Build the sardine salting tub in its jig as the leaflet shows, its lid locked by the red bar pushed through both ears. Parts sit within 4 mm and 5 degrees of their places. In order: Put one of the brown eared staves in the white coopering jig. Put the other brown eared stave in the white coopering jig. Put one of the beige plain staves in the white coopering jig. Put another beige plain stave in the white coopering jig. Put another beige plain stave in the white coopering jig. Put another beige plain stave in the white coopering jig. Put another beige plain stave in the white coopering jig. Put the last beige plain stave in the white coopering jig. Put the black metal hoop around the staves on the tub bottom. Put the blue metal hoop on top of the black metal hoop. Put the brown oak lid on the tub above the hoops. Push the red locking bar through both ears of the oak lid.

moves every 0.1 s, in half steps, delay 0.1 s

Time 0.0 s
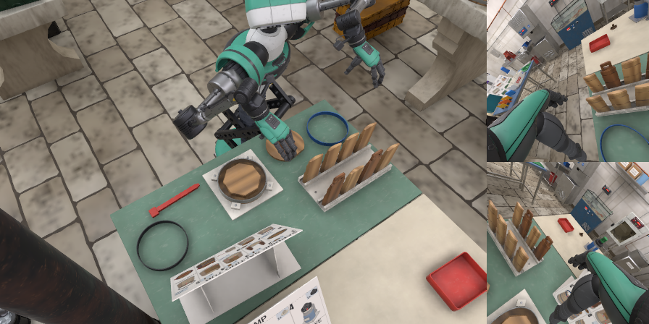C557 R522735419500600500582500443096t515488623i521606624m504606625r487607622l472604602e447746454 L603740496500600500418500557096t515512623i521394624m504394625r487393622l472396602e614716586

hold
R499494501 L499496501
R499484501e500488500 L499484501e502504493
R497472503e499474501 L499470501e502502490
R497460503499500499500e497464503 L497460503499500499500e500494489
R497454503e499458501 L497454503e497488489
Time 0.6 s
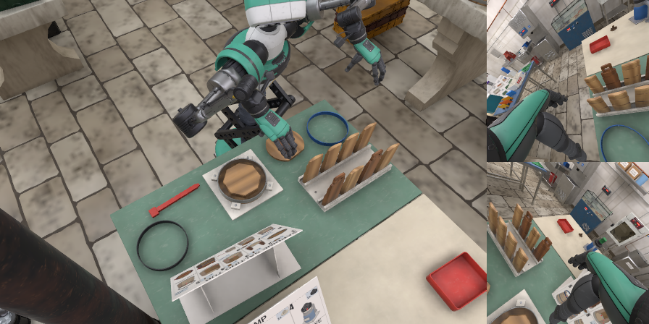C557 R521730419500600500582500443096t515488623i521606624m504606625r487607622l472604602e447742454 L603734496500600500418500557096t515512623i521394624m504394625r487393622l472396602e614715584

R499458501e499458501 L499460501e495484491
R500466500e497462503 L500466500e494480494
R501472499e496466504 L500472500e494480497
R500468500e496464504 L500470500e494478497
R500470500e493464504 L500470500e496478498
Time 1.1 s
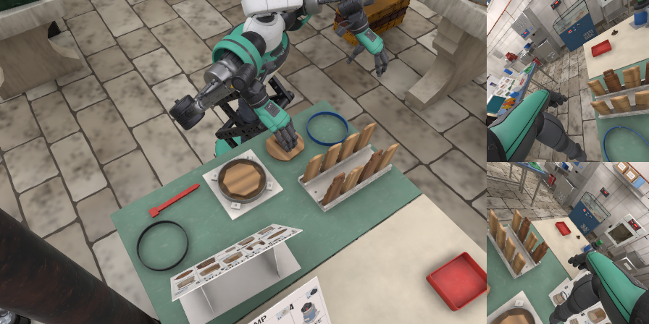C557 R521721419500600500582500443096t515488623i521606624m504606625r487607622l472604602e447734454 L602726496501600500418500557096t515512623i521394624m504394625r487393622l472396602e613712583

R499466501e493462504 L500466500e494476497
R499464501e496460504 L500466500e494476497
R500466500e496460504 L500466500e494476497
R501468499e496460504 L500466500e494474497
R501464499e496458504 L500466500e494472497
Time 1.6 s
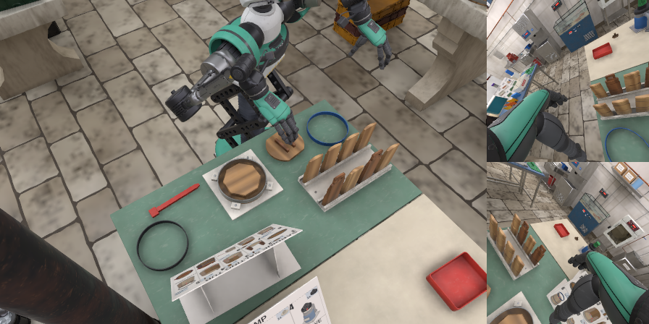C557 R521713419500600500582500443096t515488623i521606624m504606625r487607622l472604602e446724455 L603717496501600500418501557096t515512623i521394624m504394625r487393622l472396602e612706582

R500462500e496456504 L501464501e494472497
R500460500e496454504 L501460501e494472497
R500460500e496452504 L500458500e493470496
R500456500e496450504 L500458500e493470493
R500456500e496450504 L501458499e494468494
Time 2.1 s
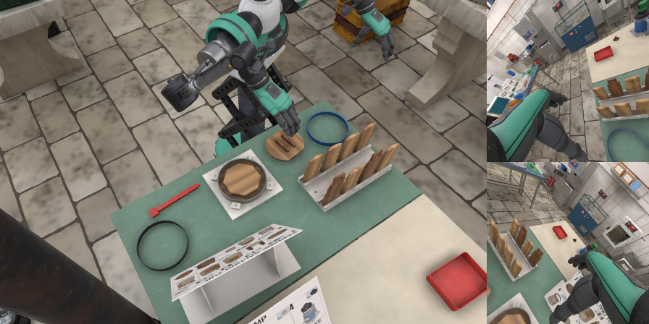C557 R521701419500600500582500443096t515488623i521606624m504606625r487607622l472604602e444710456 L603706496501600500418501557096t515512623i521394624m504394625r487393622l472396602e610697581

R500456500e496450504 L501458499e494470494
R503456500e497448503 L501456499e495470491
R503460500e497450503 L500460500501500501500e495474491
R501468499501500501500e494458503 L501470501e496480493
R500482500e494472503 L500482500e497496491
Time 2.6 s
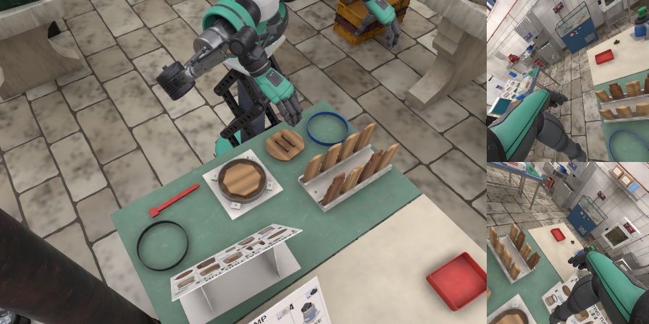C557 R522691419500600500582500443096t515488623i521606624m504606625r487607622l472604602e443699457 L603696496500600500418500557096t515512623i521394624m504394625r487393622l472396602e608691580

Le499508493
L501500499
hold
hold
hold
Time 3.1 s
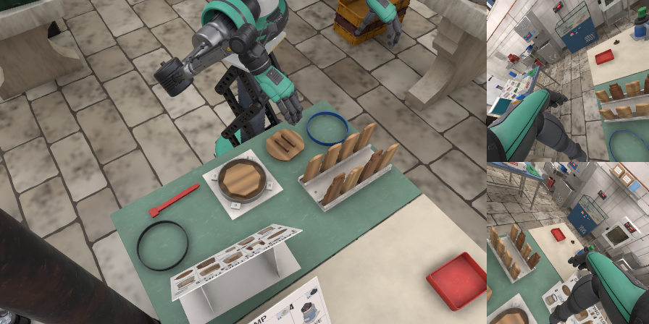C557 R522690419500600500582501443096t515488623i521606624m504606625r487607622l472604602e443696457 L603695496500600501418500557096t515512623i521394624m504394625r487393622l472396602e608691578

hold
B500496495
B500490486
B501483477
B501477468
R493502490 B501470459
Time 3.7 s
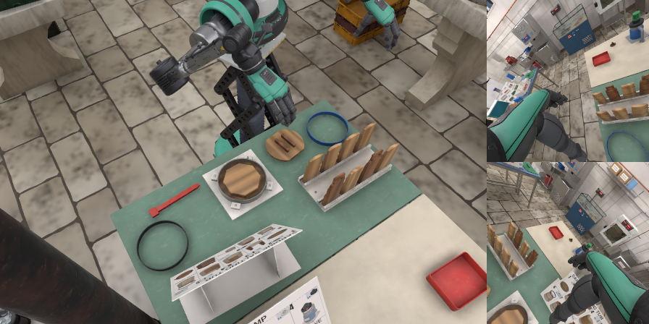C557 R515690417499600500580501440096t515488623i521606624m504606625r487607622l472604602e437695457 L599695491500600500420500560096t515512623i521394624m504394625r487393622l472396602e607691572

B500464451
B500459444
B500455437
B500451431
B500448427
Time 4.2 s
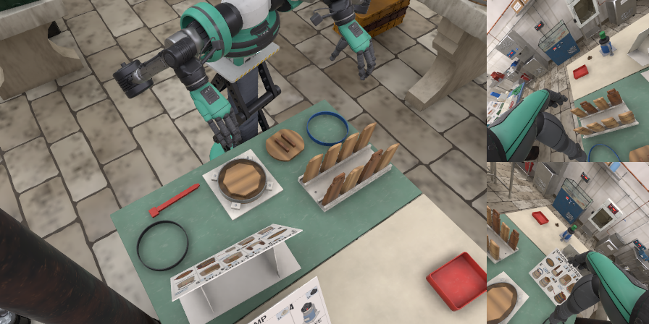C557 R476690402499600500568501427096t515488623i521606624m504606625r487607622l472604602e407695456 L572695460500600500432499574096t515512623i521394624m504394625r487393622l472396602e595691539

B500445424
B500444422
B499443421
B499443422
B499444424
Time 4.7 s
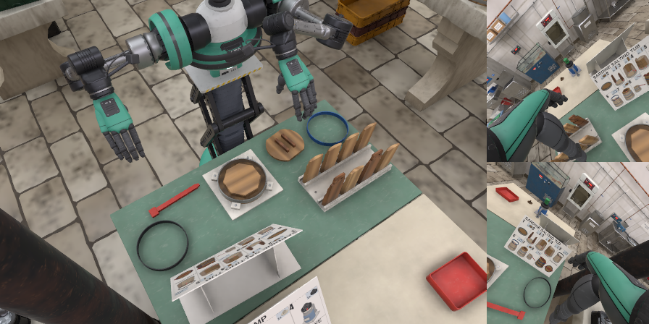C557 R416690394500600501546501411096t515488623i521606624m504606625r487607622l472604602e364695466 L524695424500600501454499589096t515512623i521394624m504394625r487393622l472396602e566691496

B500447426
B500450429
B500453435
B500457441
B500462448
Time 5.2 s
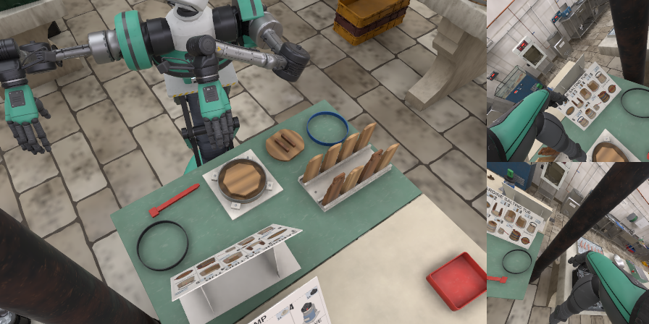C557 R357690403500600501521501402096t515488623i521606624m504606625r487607622l472604602e326695486 L469695405500600501479499598096t515512623i521394624m504394625r487393622l472396602e529690463

B501468455
B501474464
B501480473
B500487483
B500494492
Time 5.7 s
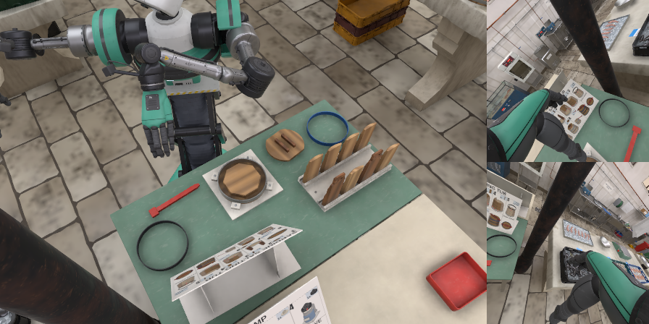C557 R325690416500600501507500400096t515488623i521606624m504606625r487607622l472604602e306695501 L436695400501600500493500600096t515512623i521394624m504394625r487393622l472396602e504690448

hold
hold
hold
hold
hold
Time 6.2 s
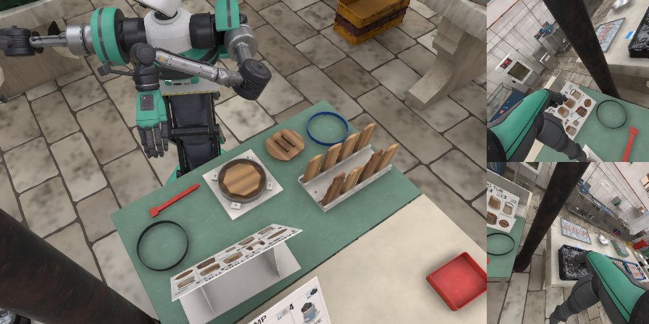C557 R323690417500600501505501400096t515488623i521606624m504606625r487607622l472604602e305695503 L434694400500600500495500600096t515512623i521394624m504394625r487393622l472396602e502690447

hold
hold
hold
hold
Lr500501500
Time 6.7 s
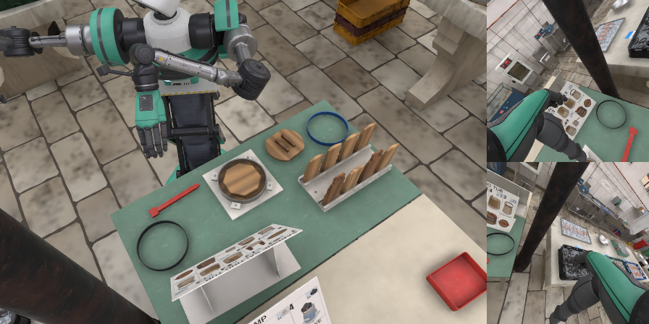C557 R323690417500600501505501400096t515488623i521606624m504606625r487607622l472604602e305695503 L434695400500600500495500600096t515512623i521394624m504394625r487393622l472396602e502691447

Li501500500m501500500r500518501l500506503
Li502500500r501548490l503533506
Li502500500m502500500r502562461l507560489
Lr502543450l507556460
Lr501517461l502528455
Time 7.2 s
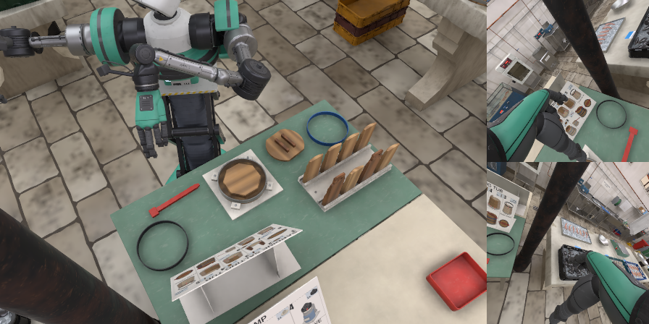C557 R323690417500600501505501400096t515488623i521606624m504606625r487607622l472604602e305695503 L434695400500600500495500600096t515512623i523395624m505394625r488443609l476432607e502691447

Ll500505471
Lr500500496l500499490
R500502500 L503500500t500498501i501505501m500502500r501500495l501500496
R508520503500496497500 L518508502500498497500t500493501i501511501m500508500e522494506
R518546505500490497500 L540518504502496496500t500489501i500514501m500512500e541492511
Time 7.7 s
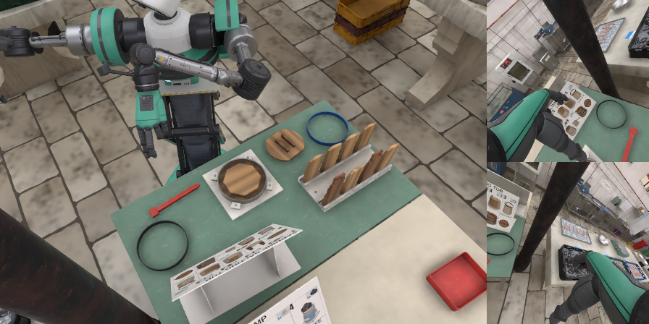C557 R323690417500600501505501400096t515488623i521606624m504606625r487607622l472604602e305695503 L434695400500600500495500600096t515512623i523396625m506394625r490460569l478461561e502691447

R530572505500484494500 L565528507502494493500t500487501i500512500m500512500r500500499e567488521
R537588506500480492500 L585534508502492493500t500488500i500511500m500512500e586474534
R539596507502478490500 L603542509502490490500t500488500i500511500m500512500e597474546
R539598507502476490500 L613546511503488489500t500488500i500512500m500512500e591490549
R539598507502476490500 L616546511503488489500t500488500i500512500m500512500
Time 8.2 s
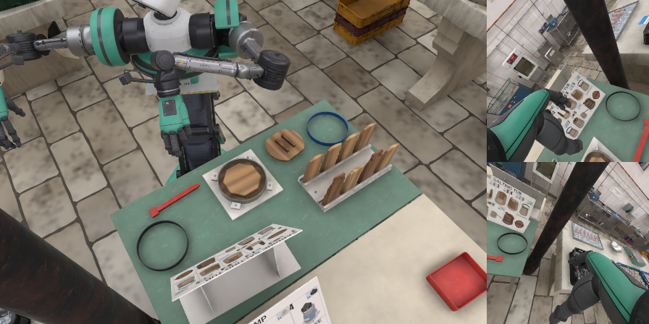C557 R330708418505600501519500402096t515488623i521606624m504606625r487607622l472604602e304705509 L451702402506600501489500599064t515494624i524416626m506413625r490460566l479461560e520686454

R538600508503478492500 L616544508505488487500t500489500i500505500m500511500
R538598505503478492500 L619542506505488487500t500492500i500504500m500505500
R538596505503478492500 L620540507505488487500t500498500m500504500
R532584505502482493500 L622538506505488487500m500501500e564518561
R527568505502486493500 L622534506505488487500t500492499i499505499m500506499r500499499l500500499e557514562
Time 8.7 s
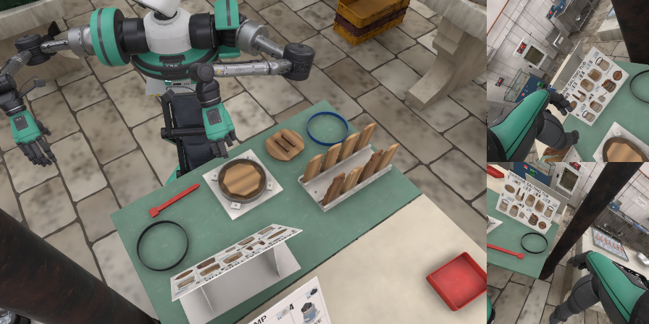C557 R342736420513599506541501409096t515488623i521606624m504606625r487607622l472604602e305714516 L485715404517598506477498597037t515480625i524428626m506427625r490460566l479461560e542693470

R520548503500490494500 L622532506505488487500t500498500i500500499m500501500r500499500l501500500e550514561
R514536503500492497500 L622532506505488487500i500499500e543518559
R507518502 L623530504505488487500r500500501e537514559
L623536504505488487500m500499500e531514556
R499498499500500500500 L620536501505488487500e527512552
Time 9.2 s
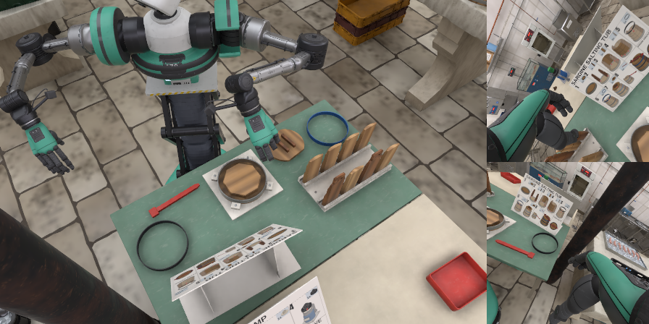C557 R346746421515599508547500412096t515488623i521606624m504606625r487607622l472604602e305715517 L517723405526596512467497594035t515478625i524428625m506429625r490459566l479461560e553696485

L620540501505488487500
R500500500 L617548501506488489500
L615556501506488489500
L609564501506488489500
L605570500506488489500
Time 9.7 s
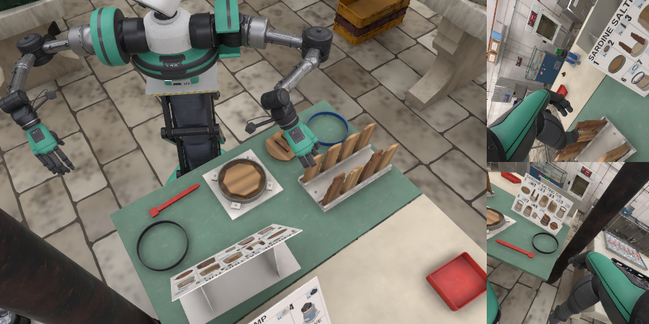C557 R346746421515599508547500412096t515488623i521606624m504606625r487607622l472604602e305715517 L547735406534592520457496590035t515478625i524428625m506428625r490459566l479461560e557700495

L599576497506488489500
L595580495505488487500
L576576496504490490500
L552566497503492492500
L526550498
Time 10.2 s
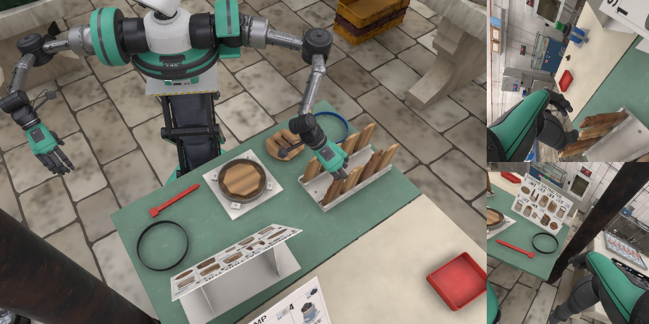C557 R346746421515599508547500412096t515488623i521606624m504606625r487607622l472604602e305715517 L571754405539587529447495585035t515478625i524428625m506428625r490459566l479461560e557704495

L507538499500498497500
L500522500
hold
hold
hold
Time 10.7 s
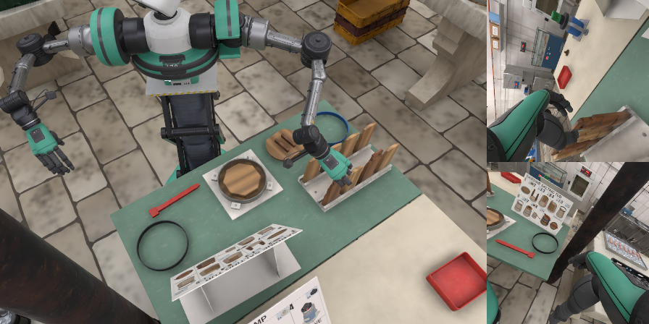C557 R346746421515599508547500412096t515488623i521606624m504606625r487607622l472604602e305715517 L573761405540586530446496584035t515478625i524428625m506428625r490459566l479461560e557705495

L504512507t500494500i500505500m500505500
L508526514499498501500
L508538514i500505500m500505500
L504544510t500495500i500505500m500505500
L501548504t500496500i500505500m500505500
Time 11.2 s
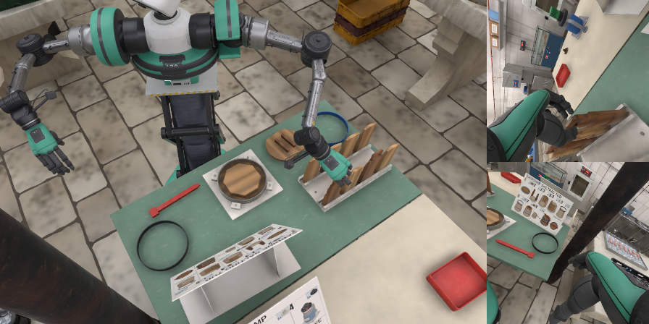C557 R346746421515599508547500412096t515488623i521606624m504606625r487607622l472604602e305715517 L574767408540587530445496583024t515472625i524433625m506434625r490459566l479461560e557706496

L500548500t500496500i500505500m500505500
L499538499t500495500i500505500m500505500
L500528500t500495500i500505500m500505500
Lt500495500i500506500m500505500
L500510503t499500500i500506500m500505500
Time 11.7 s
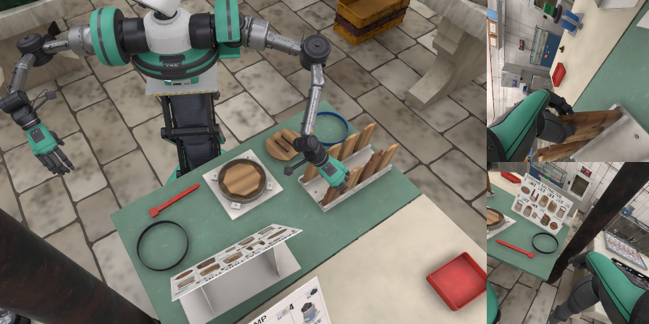C557 R345746421515599508547500412096t515488623i521606624m504606625r487607622l472604602e305715517 L574776408540587530445497583010t515466625i524441626m506441626r490459565l479461560e557709495

Lt500496499i500502499m500501499
Lt501491497i499503498m500503498r500500499l500500499
Lt502486495i498505497m500505497r500500497l500500497
Lt502485495i498506498m500506497
Li499506498r500500497l501500497
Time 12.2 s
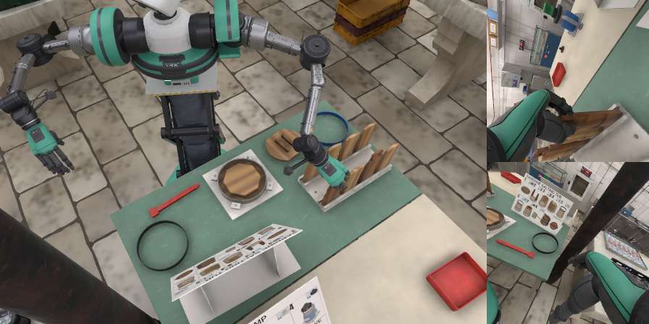C557 R345746421515599508547500412096t515488623i521606624m504606625r487607622l472604602e305715517 L574776408540587530445497583008t515465624i523443625m506443625r490459563l479461558e557709495

Lr500500497l501500497
hold
Lr499500497l500500498
L500504503
L501490501r500499497l500499498
L500470500500498500500
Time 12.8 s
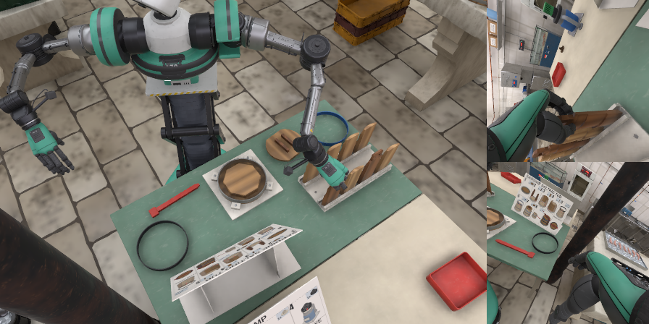C557 R345746421515599508547500412096t515488623i521606624m504606625r487607622l472604602e305715517 L574776408540587530445496583008t515465624i524443625m507442625r490459558l479461554e557709495

L494442500500492500500t503489497i499505498m499505498
L477426502500484500500t502493498m499504499r499499499l500499499e499480490
L443426507500468500500t501492497m499504498
L409440509500456500500t501490497i499506498m500504498r499499499
L388460513501450499500t501488496r500499499l500499499
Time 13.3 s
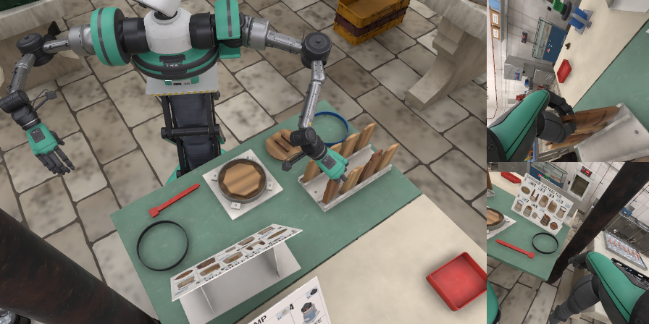C557 R346746421515599508547500412096t515488623i521606624m504606625r487607622l472604602e305715517 L569763409536587534435497576006t516464624i524442625m506443625r490458556l478459552e556706493

L382474513503450500500i499507498m500504498
L392486512503454500500e462504431
L404496512503458500500e462480434
Re499496501 L406500512501460501500e459446437
Re499492501 L396498513501456501500e448424431
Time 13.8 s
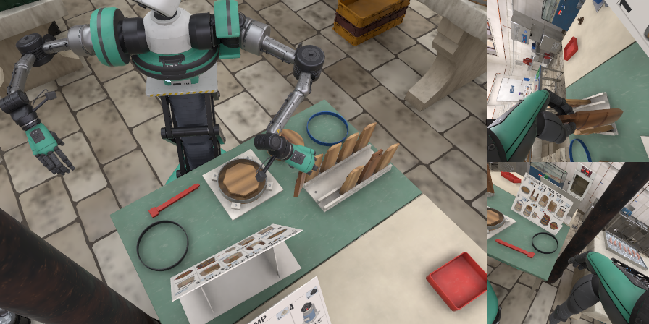C557 R346746421515599508547500412096t515488623i521606624m504606625r487607622l472604602e305715517 L542757413519587546411496545006t516464624i524443625m506443625r490457555l478458551e548705478

Re499490501 L388496516500450500500e435422429
L381502517501446499500e425442430
Re500504500 L381506517503446500500e425460439
L379506516501448501500e428476447
L379512516501448501500e430486456
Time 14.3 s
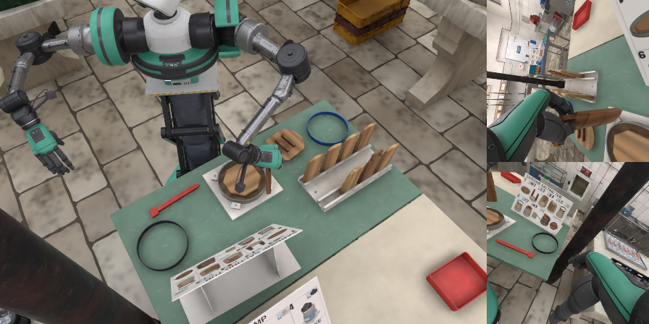C557 R345746421515599508547500412096t515488623i521606624m504606625r487607622l472604602e305713517 L513758417499587550400497504006t516464624i524443625m506443625r490457555l478458551e533690462

L379512516501446501500e432492460
L385518513501448501500e429492463
L398526509500454503500e443504472
L416526505500462503500e458516479
L439524503501470501500e469520485
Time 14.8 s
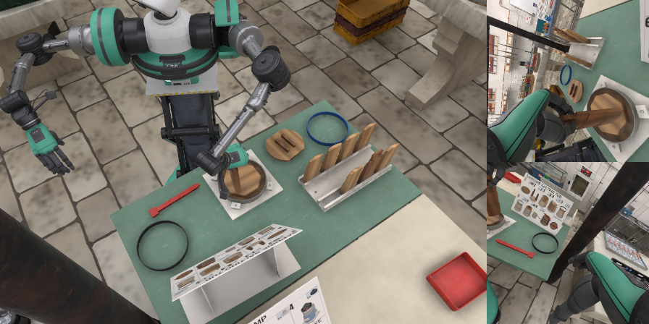C557 R346746421515599508547500412096t515488623i521606624m504606625r487607622l472604602e305714517 L483762420478587545408497462006t516464624i524443625m506443625r490457555l478458551e516688452

L458518502501478501500
L472510502499486501500
L483506502499492501500
hold
L497502500
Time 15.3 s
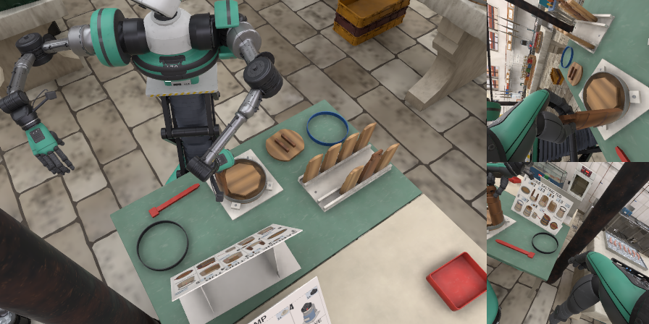C557 R346746421515599508547500412096t515488623i521606624m504606625r487607622l472604602e305714517 L472767421470586541416496446006t516464624i524443625m506443625r490457555l478458551e511692449

hold
hold
L500498500
hold
hold
L508494506499502501500
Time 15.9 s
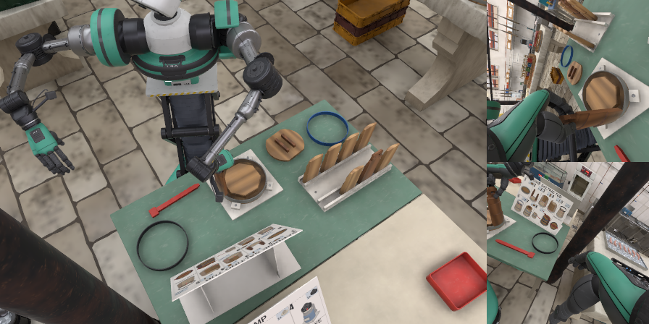C557 R346746421515599508547500412096t515488623i521606624m504606625r487607622l472604602e305714517 L472767421470586541416496446006t516464624i524443625m506443625r490457555l478458551e511692449

L515492507500504503500
L518492507500504503500
L514494506
L508496503t500489496i498507497
L504496502
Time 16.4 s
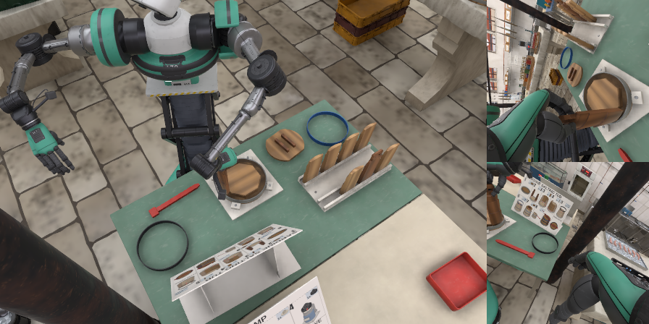C557 R346746421515599508547500412096t515488623i521606624m504606625r487607622l472604602e305714517 L475766422469586541415495448006t516464624i524443625m506443625r490457555l478458551e514691451

hold
L500498500499500501500
hold
hold
hold
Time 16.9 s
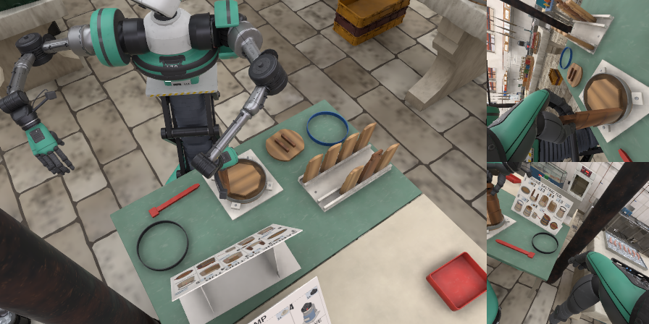C557 R346746421515599508547500412096t515488623i521606624m504606625r487607622l472604602e305714517 L475766422469586540415494448006t515464624i523443625m506443625r490457555l478458551e515690451

L500502500501500501500
L501506499503500503500
L501508499503498503500
L501510499
L500510500
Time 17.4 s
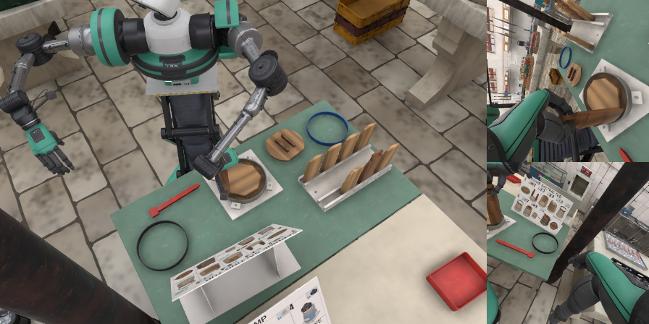C557 R346746421515599508547500412096t515488623i521606624m504606625r487607622l472604602e305714517 L475767422468585541415493447006t515464624i523443625m506443625r490457555l478458551e515691451

L500510500
L500510500
L500510500
L500508500
L500508500
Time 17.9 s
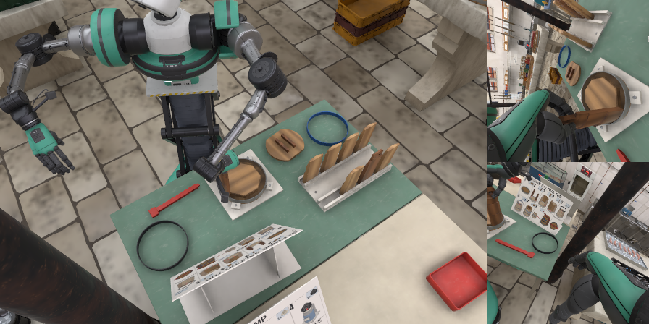C557 R346746421515599508547500412096t515488623i521606624m504606625r487607622l472604602e305714517 L475770422467585541415493447006t515464624i523443625m506443625r490457555l478458551e514693450

L500510500
L500510500
L500510500
L500510500
L500510500
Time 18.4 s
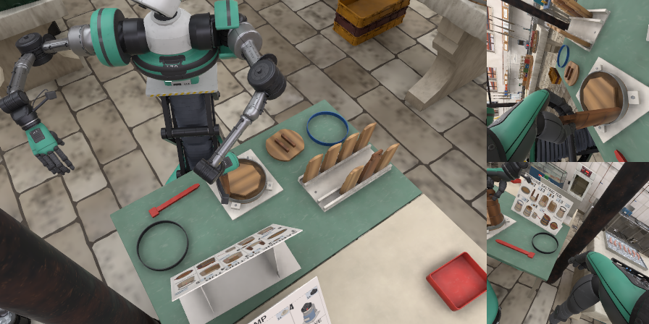C557 R346746421515599508547500412096t515488623i521606624m504606625r487607622l472604602e305714517 L475772422467585541415493447006t515464624i523443625m506443625r490457555l478458551e514695450

L500510500
hold
L500498500
hold
hold
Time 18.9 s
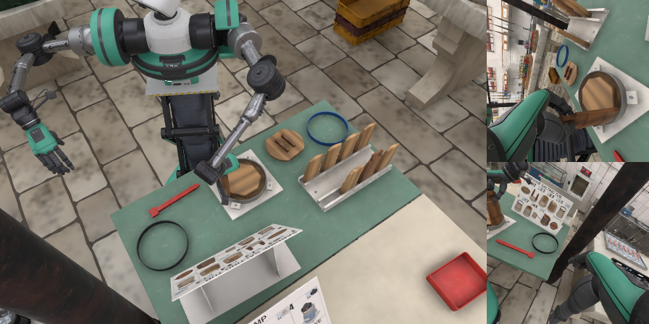C557 R346746421515599508547500412096t515488623i521606624m504606625r487607622l472604602e305714517 L475774422467585541416493447006t515464624i523443625m506443624r490457555l478458551e514695450

hold
hold
hold
L500500503t501491498i499505499m500503499
Lt500497500i500502500m500501500
Lt500501500i500499500m500499500
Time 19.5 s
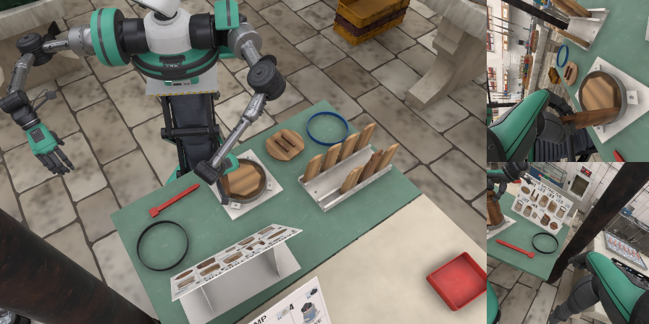C557 R346746421515599508547500412096t515488623i521606624m504606625r487607622l472604602e305714517 L475773422467585541415493447006t515464624i523443625m506443625r490457555l478458551e514695450

Lm500499500
Lt500502499i500498499m500498499
Lt500502500i500497500m500497500
Lt500506500i500494500m500494500r500501502l500501501
Lt500511501i500489501m500488501
Li500490500r500500505l501502505
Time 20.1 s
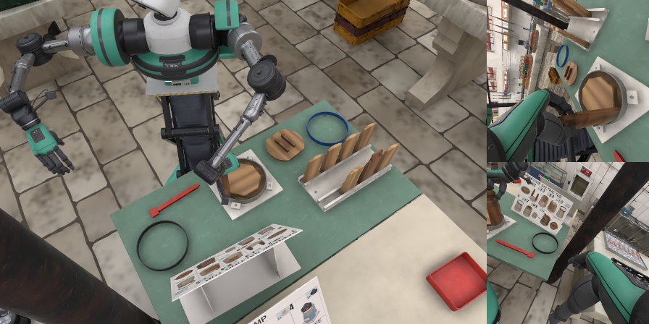C557 R346746421515599508547500412096t515488623i521606624m504606625r487607622l472604602e305714517 L475774422467585541415493447014t515468624i523439625m506439625r490458556l478459551e514695450

Li500493500r500501504l501501504
Lt501503500m500497500r500501507
Lm500499500l501501503
Lr500501504
Lr500500502l500501502
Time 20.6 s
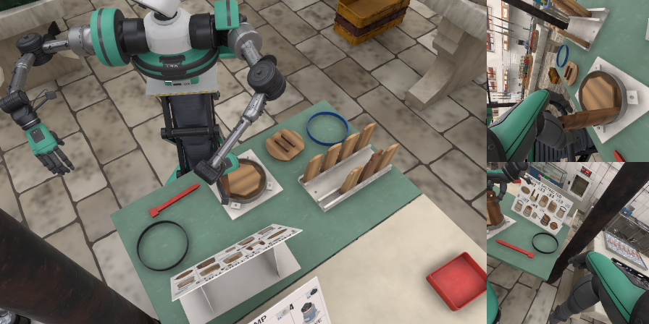C557 R346746421515599508547500412096t515488623i521606624m504606625r487607622l472604602e305714517 L475774422467585541415493447035t515478625i523428625m506428625r490459564l479461556e514695450

L500496500r500500501l500500502
L500484500
L500468500
L500452500
L506442500500502500500
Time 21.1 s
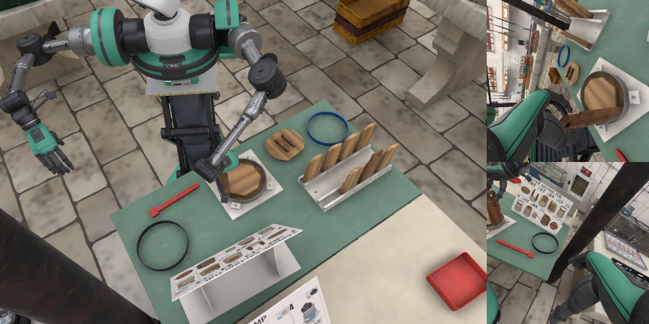C557 R346746421515599508547500412096t515488623i521606624m504606625r487607622l472604602e305714517 L475769422467585541416493447035t515478625i523428625m506428625r490460566l479461559e514694450

L525434501499512499500
L551432501494524497500e525442523
L583440500490532496500e536430535
L607452502489536494500e551442545
L619458503489538494500e565462554
